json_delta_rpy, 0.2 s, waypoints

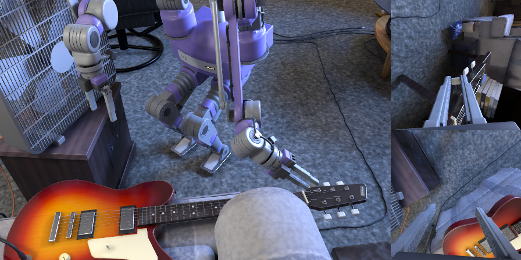R 536 70 200, 0 0 -100, 0 100 0, 80. L 278 646 31, -36 73 -57, -42 42 80, 19. Camera 962 802 828, -56 -49 -67, -63 78 -4

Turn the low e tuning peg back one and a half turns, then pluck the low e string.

{"right": {"position": {"x": 0.0, "y": 0.2, "z": -0.1}}, "left": {"position": {"x": -1.4, "y": 1.4, "z": -0.3}, "rotation": {"roll": -9.6, "pitch": -9.2, "yaw": 0.8}, "grip": 0.17}}
